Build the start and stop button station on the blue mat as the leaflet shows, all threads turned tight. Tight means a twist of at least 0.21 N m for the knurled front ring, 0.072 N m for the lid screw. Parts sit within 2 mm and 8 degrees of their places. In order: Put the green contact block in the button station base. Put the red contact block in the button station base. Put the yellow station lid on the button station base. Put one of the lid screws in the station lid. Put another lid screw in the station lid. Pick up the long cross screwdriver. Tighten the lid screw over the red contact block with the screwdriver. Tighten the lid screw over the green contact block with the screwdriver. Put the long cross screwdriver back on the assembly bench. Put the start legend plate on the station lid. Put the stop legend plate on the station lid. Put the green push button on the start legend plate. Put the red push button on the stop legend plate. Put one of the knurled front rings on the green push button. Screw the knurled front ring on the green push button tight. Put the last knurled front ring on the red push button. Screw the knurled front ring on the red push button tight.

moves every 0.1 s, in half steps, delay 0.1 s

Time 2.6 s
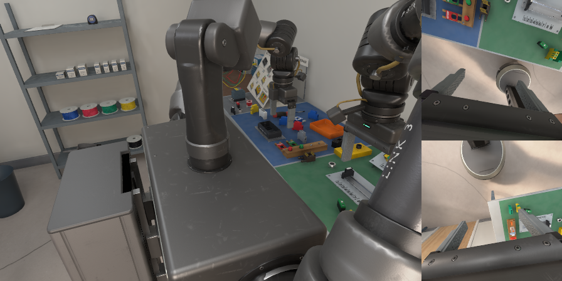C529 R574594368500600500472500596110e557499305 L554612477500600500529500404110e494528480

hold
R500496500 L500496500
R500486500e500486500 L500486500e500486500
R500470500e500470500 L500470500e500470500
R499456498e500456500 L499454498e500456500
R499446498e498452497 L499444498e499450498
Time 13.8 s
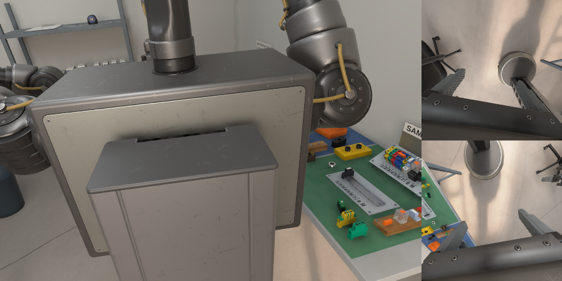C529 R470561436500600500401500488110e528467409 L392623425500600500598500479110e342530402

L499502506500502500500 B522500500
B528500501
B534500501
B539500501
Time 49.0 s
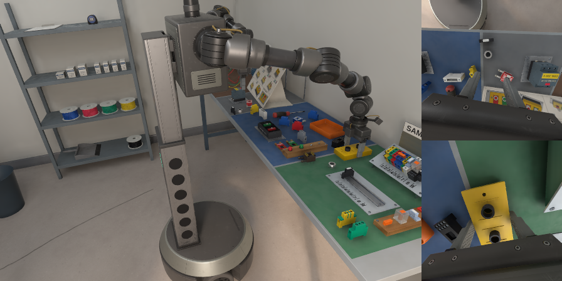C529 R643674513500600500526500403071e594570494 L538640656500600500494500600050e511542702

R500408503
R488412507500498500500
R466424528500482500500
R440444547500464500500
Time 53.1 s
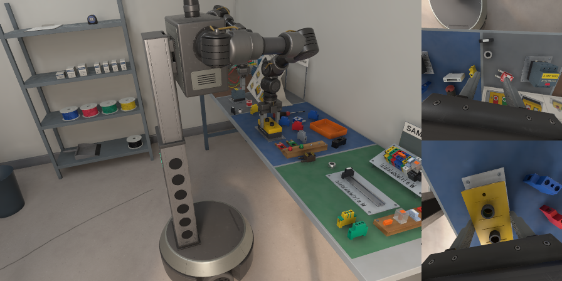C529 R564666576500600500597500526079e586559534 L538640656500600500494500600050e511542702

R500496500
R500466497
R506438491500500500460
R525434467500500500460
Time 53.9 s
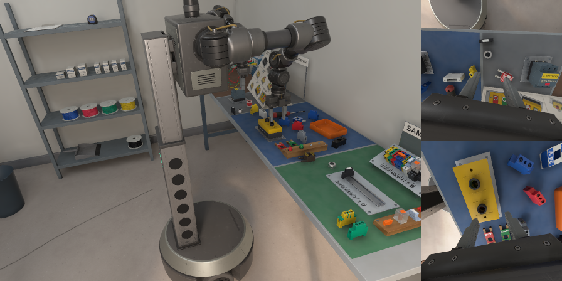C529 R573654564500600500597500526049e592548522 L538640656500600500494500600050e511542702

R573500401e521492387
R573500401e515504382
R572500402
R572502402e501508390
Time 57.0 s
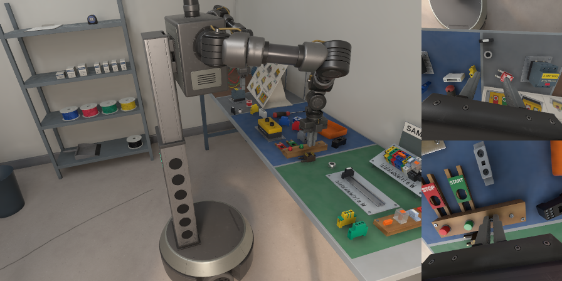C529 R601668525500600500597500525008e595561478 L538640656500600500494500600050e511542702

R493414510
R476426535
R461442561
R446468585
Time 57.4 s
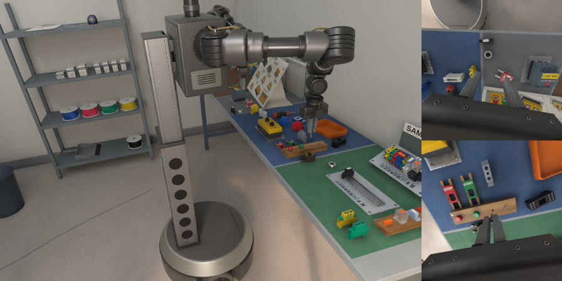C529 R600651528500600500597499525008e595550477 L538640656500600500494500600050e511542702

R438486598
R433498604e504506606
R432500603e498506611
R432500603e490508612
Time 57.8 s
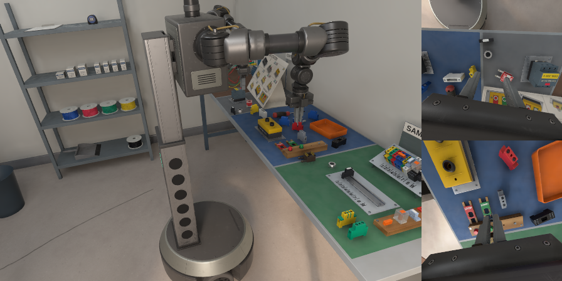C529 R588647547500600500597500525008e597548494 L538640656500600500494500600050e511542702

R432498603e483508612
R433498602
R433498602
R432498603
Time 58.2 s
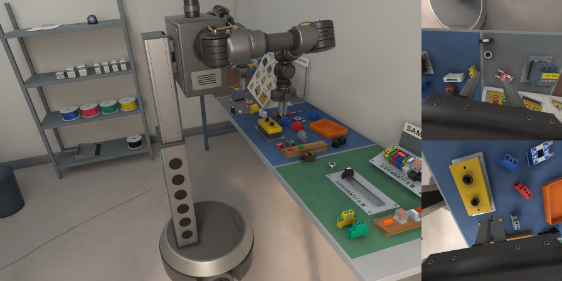C529 R575647567500600500597500525008e593550516 L538640656500600500494500600050e511542702

R435500598
R447516579
R463530557
R483526527
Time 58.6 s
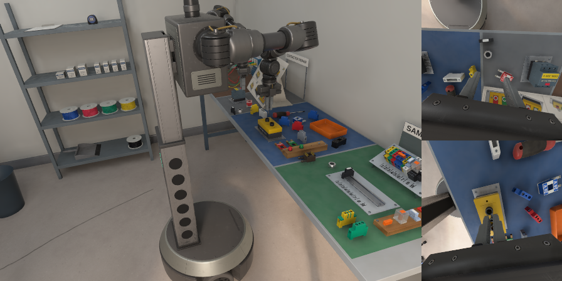C529 R562647586500600499597500525008e586553536 L538640656500600500494500600050e511542702

R494512509
hold
hold
hold
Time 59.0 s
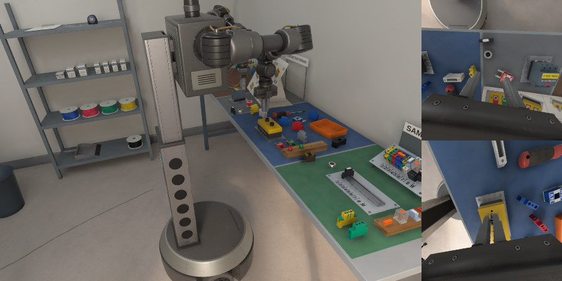C529 R560651589500600500597500525008e583556540 L538640656500600500494500600050e511542702

R500514500
R500528500
R500530500
R500520500
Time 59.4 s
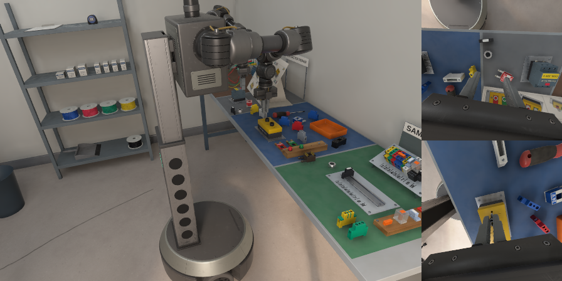C529 R560653590500600500597500525008e583557540 L538640656500600500494500600050e511542702

R500510500
hold
hold
hold
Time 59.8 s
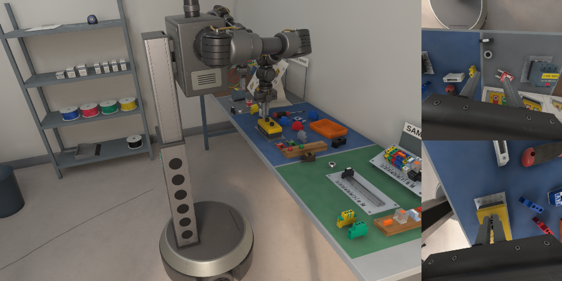C529 R560656590500600500597500525008e583560541 L538640656500600500494500600050e511542702

R500514500
R500530500
R499532498
R502524499500500500510
R500510500500500500507
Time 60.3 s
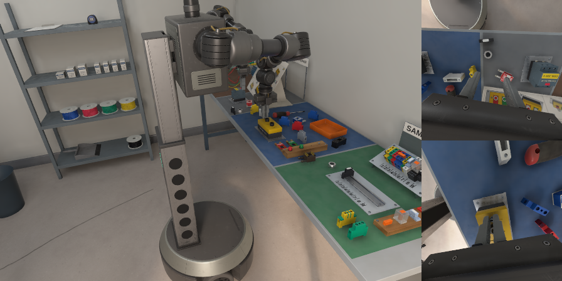C529 R560661589500600500597500525008e582563541 L538640656500600500494500600050e511542702

R499504498
hold
hold
hold
R506472491500500500504
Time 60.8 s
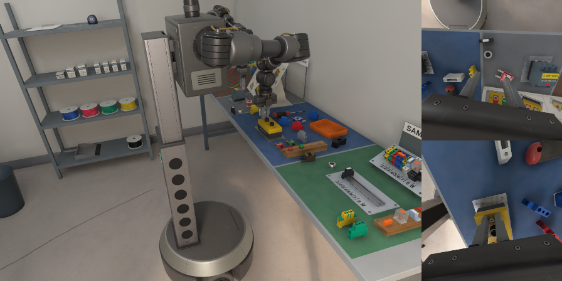C529 R560662590500600500597500525015e582563541 L538640656500600500494500600050e511542702

R517446480
R543448451
R565476422
R575496407
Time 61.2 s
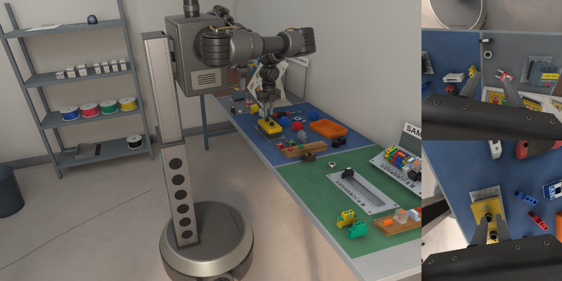C529 R565654583500600500597500525019e585558536 L538640656500600500494500600050e511542702

R579500405
R579500405
R578500407e525484399
R577500406e519480401
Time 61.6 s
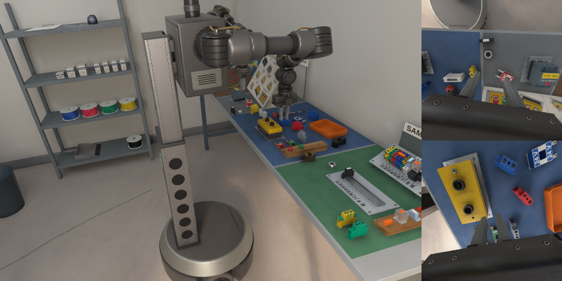C529 R581654565500600500597500525019e593555516 L538640656500600500494500600050e511542702

R577500406
R579502405
R578500407
R578500407
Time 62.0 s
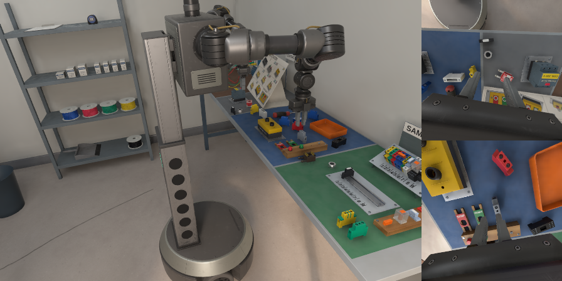C529 R597654546500600500597500525019e596552497 L538640656500600500494500600050e511542702

R573502411
R559518429
R540532450
R519530476
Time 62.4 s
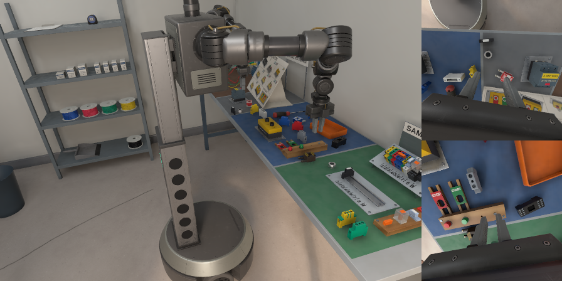C529 R610656530500600500597500525019e596551483 L538640656500600500494500600050e511542702

hold
hold
hold
hold
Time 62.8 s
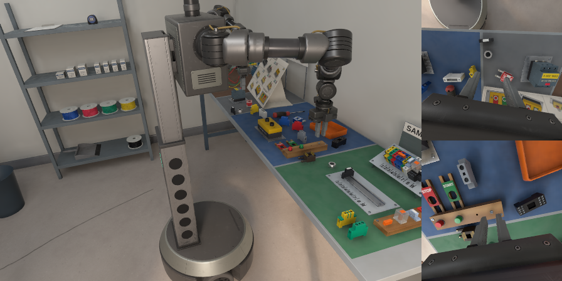C529 R611659528500600500597500525019e596554481 L538640656500600500494500600050e511542702

hold
R501528502
R501554502
R500560500
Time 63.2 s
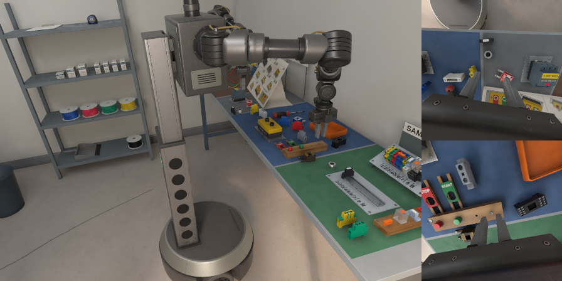C529 R611662528500600500597500525019e596554482 L538640656500600500494500600050e511542702

R500540500
R499520498
R499508498
hold
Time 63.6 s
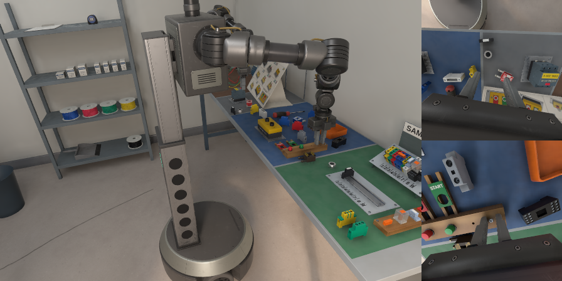C529 R611669528500600500597500525019e595561484 L538640656500600500494500600050e511542702

R499502498500500500481
hold
hold
hold
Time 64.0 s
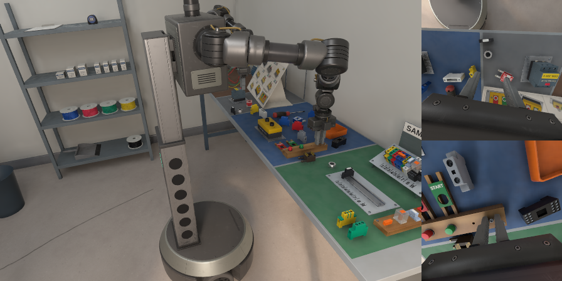C529 R611669528500600500597500525008e595561484 L538640656500600500494500600050e511542702

hold
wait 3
R500466500
R500432500
R498406504
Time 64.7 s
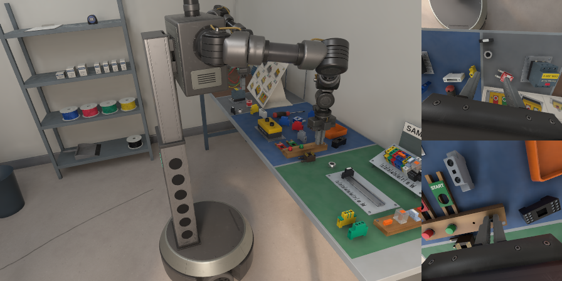C529 R611668528500600500597500525008e595560483 L538640656500600500494500600050e511542702

R486410511e504432492
R460426530
R434448552
R411470571
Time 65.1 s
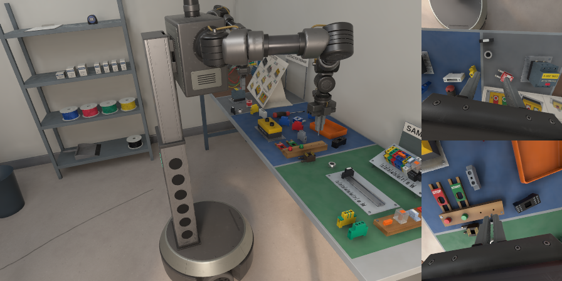C529 R608651530501600500597499525008e596548481 L538640656500600500494500600050e511542702

R402488580
R398498578
R398500581
R398500578
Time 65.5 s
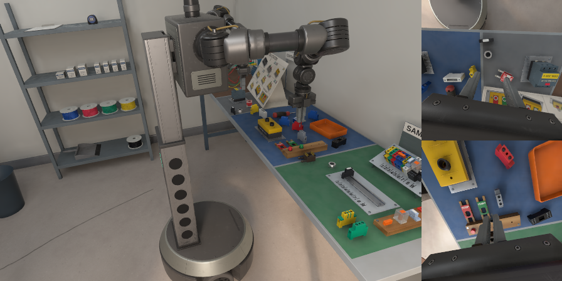C529 R590647545500600500597500525008e596547493 L538640656500600500494500600050e511542702

R403500577e489510600
R419514562e485518588
R440530547e486528565
R469526523501500502500
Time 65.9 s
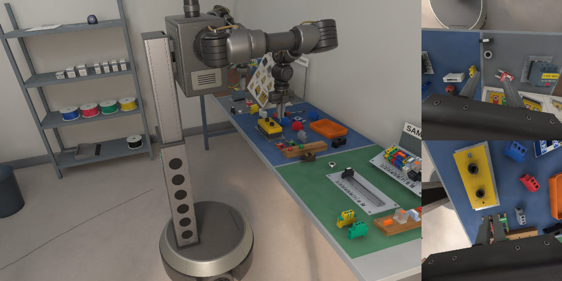C529 R571647560500600500597500525008e594549512 L538640656500600500494500600050e511543702

R490512507
hold
hold
R500498500
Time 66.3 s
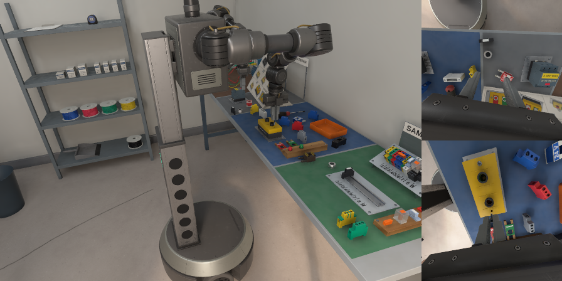C529 R567651563500600500597500525008e593553516 L538640656500600500494500600050e511542702

hold
hold
R500498500
hold
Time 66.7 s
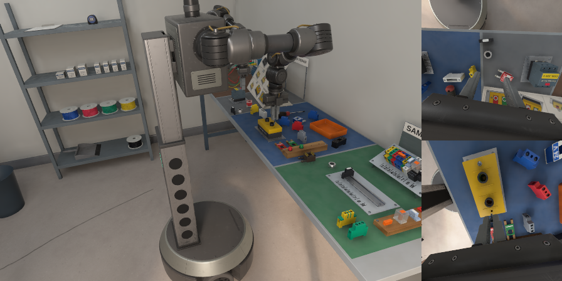C529 R567651563500600500597500525008e593553516 L538640656500600500494500600050e511542702

hold
hold
R501516502
R502528503
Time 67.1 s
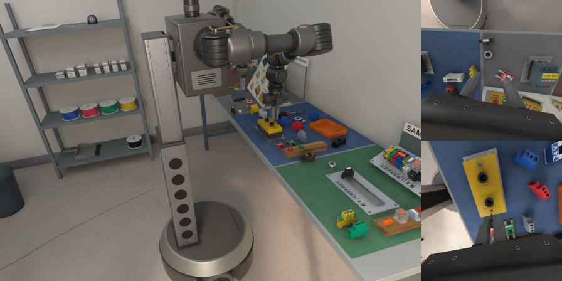C529 R567651563500600500597500525008e593553516 L538640656500600500494500600050e511542702

R501530502
R500520500
R500510500
hold
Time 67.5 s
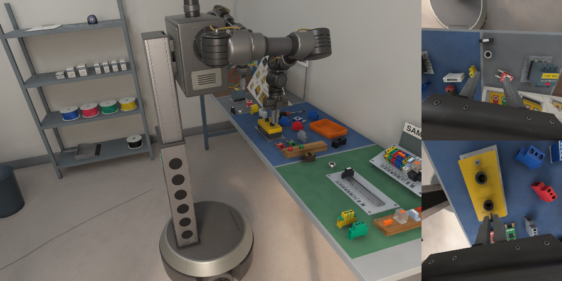C529 R567656563500600500597500525008e593557517 L538640656500600500494500600050e511542702

hold
hold
R500516500
R500530500
R499534498
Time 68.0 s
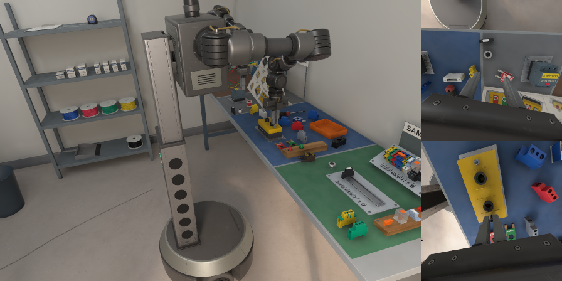C529 R568658563500600500597500525008e593557517 L538640656500600500494500600050e511542702

R499524498500500500510
R500512500500500500507
hold
hold
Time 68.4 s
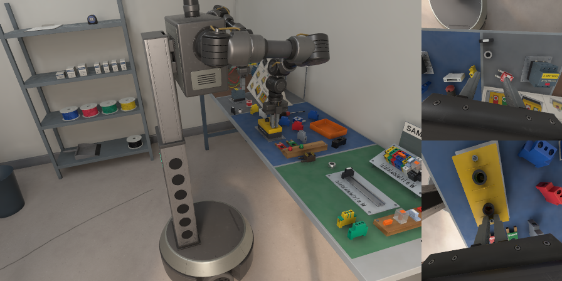C529 R567662563500600500597500525015e592561517 L538640656500600500494500600050e511542702

R500502500
hold
hold
R500470500500500500535 L539510476500496500500
R500434500500498500500 L580520453500492500500
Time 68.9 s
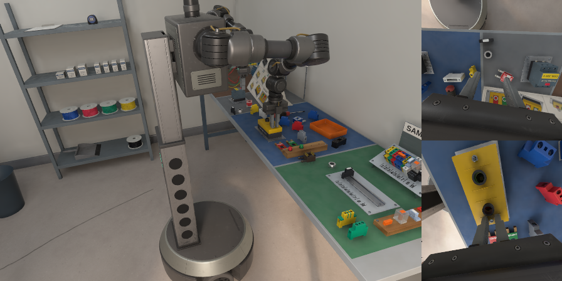C529 R567662563500600500597500525015e592561517 L538640656500600500494500600050e511542702

R503402500500492500500 L605526437500490500500
R503392498500484500500 L607526436500490500500
R500384497500480500500e500400493 L602526437500490500500e589516422
R497382500500480500500e494396489 L599526439502488499500e588516420
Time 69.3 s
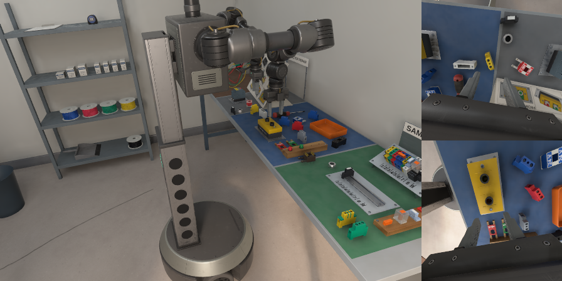C529 R568643563500600500595500532050e593549516 L558645644500600500487500599050e528545691

R497382500498480501500 L599526439500488497500e576518421
R500384500498480501500 L602526437499490498500
R502384499500480500500e474386485 L604526438500490500500
R500384500500480500500e469384481 L599528442502490499500
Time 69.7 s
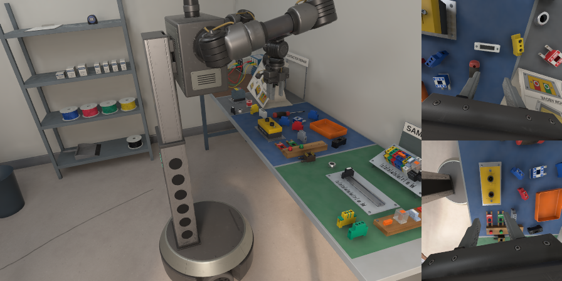C529 R567619563500600500589500545050e592529513 L578651632500600500480500598050e544549675

R499384498500480500500e465394476 L574538455500492497500
R497390500498480501500 L547546470
R498430501 L522534489
R500470503 L509514498500498500500
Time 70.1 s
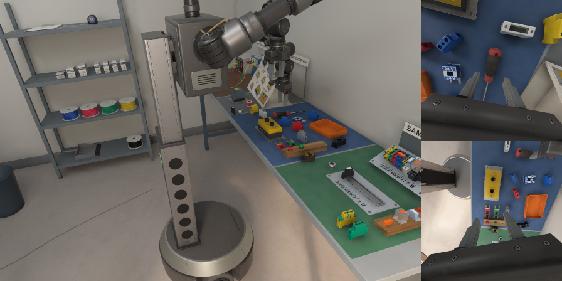C529 R567597563500600500582500557050e586508509 L591658623500600500475500597050e553556660

hold
L500500500
hold
hold
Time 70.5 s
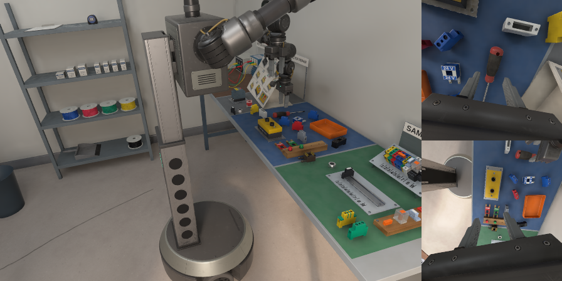C529 R567596563500600500582500557050e584505508 L592659624500600500474500597050e553557658

hold
R499502498
hold
hold
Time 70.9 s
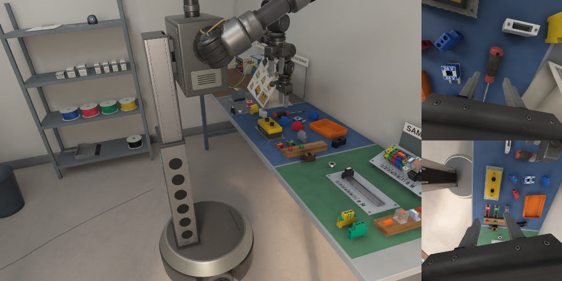C529 R567596563500600500582500557050e584505508 L592659624500600500474500597050e553557658

hold
L497526500500502500500
L497552500
L497570500
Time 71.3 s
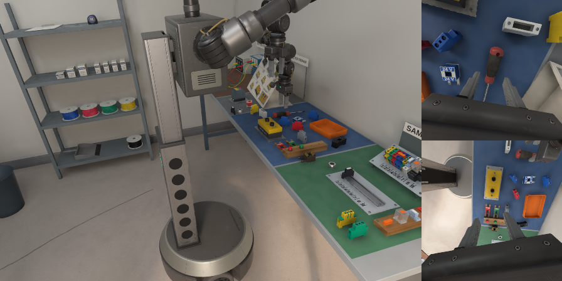C529 R567596563500600500582500557050e584505508 L591662624500600500475500597050e553558658

L501566502
L501552502
L500534500
L499516498
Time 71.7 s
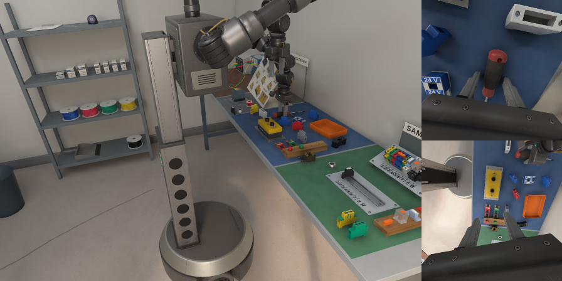C529 R567596563500600500582500557050e584505508 L592674624499600500475500597050e553567655

hold
hold
L500500500502500499460
L500500500502500499460
L500500500500500500460
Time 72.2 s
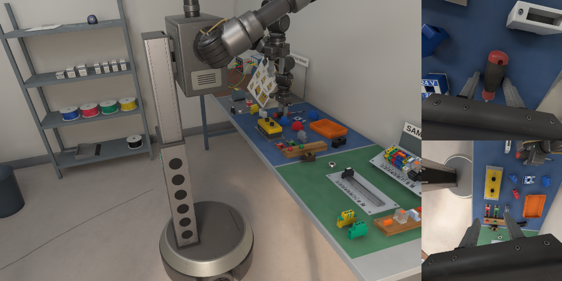C529 R567596563500600500582500557050e584505508 L591675624500600500475500597050e553569654

L500498500500500500460
hold
hold
L500500500
hold
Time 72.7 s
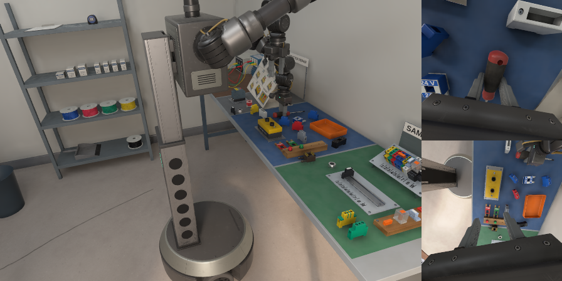C529 R567596563500600500582500557050e584505508 L591675624500600500475500597032e553569654

hold
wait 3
L500464500
L500428500
L499404498497498500500
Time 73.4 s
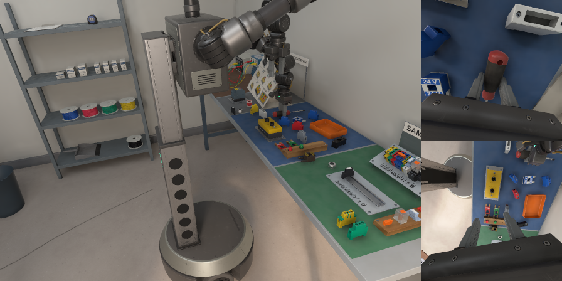C529 R567596563500600500582500557050e584505508 L592671624500600500475500597032e553568655

L491410492493492498500
L483424477480472490500e470460564
L475442463463448483500e444490596
L468454457450434482500e423518611
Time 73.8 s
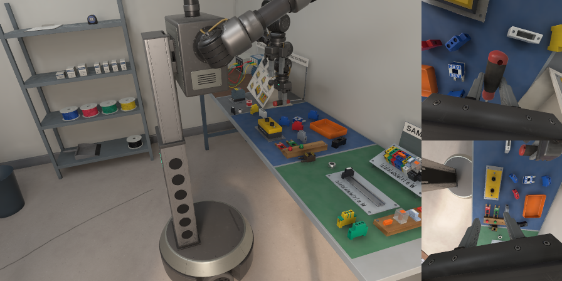C529 R567596563500600500582500557050e585505508 L590655621505600492464509593032e551557663

R498500501500498500500 L463458453444432484500e414540606
R500498503 L464454452440434487500e409542595
L465454449437438492500
L465450449434440499500
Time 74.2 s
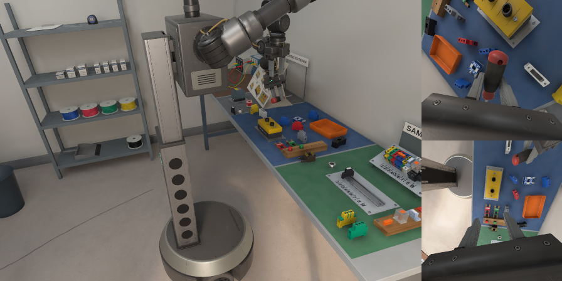C529 R567596563500600500582500558050e585505508 L583646612526589463431544558032e535562684

L464448452431444504500
L464444455426448508500
R496500505 L462440456423452510500
R489502533 L461436454422458513500
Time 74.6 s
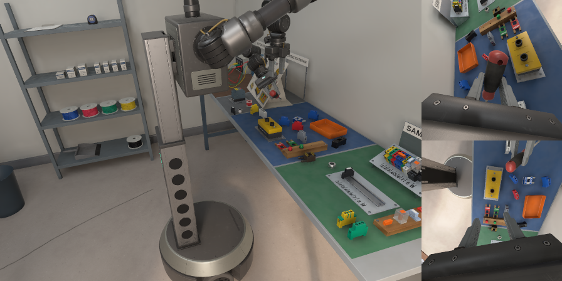C529 R567596563500600500582500557050e585506508 L576636602542567439417556504032e517573696

R482506566 L460434453420462517500e420554519
R477508587 L459440455420468519500
R475510593 L460448460417474522500
R475508591 L460458460415482523500
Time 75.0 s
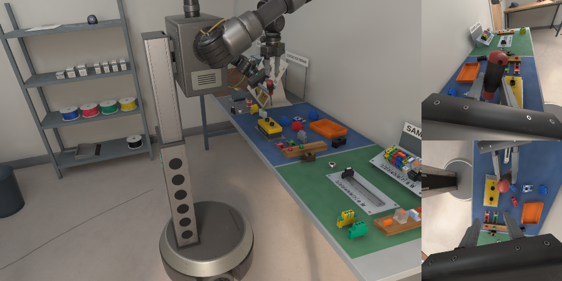C529 R564597576500600500582500557050e582507519 L568623593553535423416534457032e501584700

R476508582 L463466463419488522500
R486504552 L475480473446494515500
R494502522
hold
